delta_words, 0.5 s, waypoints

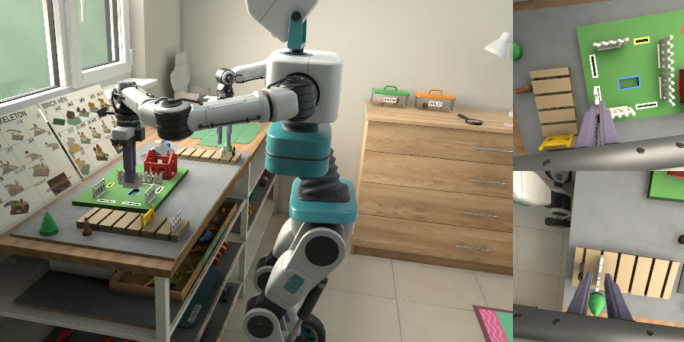R -104 551 1855, 1 100 0, -98 1 19, 24. L -355 532 1354, 0 100 0, 15 0 99, 5. Base. Camera 641, 2 34 94, 100 -5 0

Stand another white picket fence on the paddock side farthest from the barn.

R left 2 down 39 away 2 tipaway 0 L down 44 near 1 tipaway 0 close 5 B500500500
